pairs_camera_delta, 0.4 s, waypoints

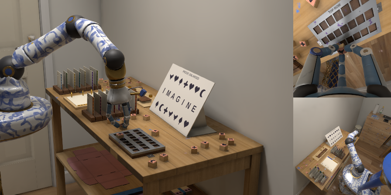R -90 99 1627, 11 94 33, -51 33 -79, 20, tips 0 -19 146, 13 8 144, -17 9 146. Base. Camera 679, 0 -95 -31

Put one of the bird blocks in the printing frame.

position x=+1 y=+20 z=+1 rotation rx=+0.0 ry=+1.6 rz=-0.3 grip=-15 thumb thumb_x=+0 thumb_y=+7 thumb_z=-2 index index_x=+1 index_y=-2 index_z=+0 middle middle_x=+7 middle_y=-8 middle_z=-4 | base forward=+0 left=+0 turn_left=+0.0
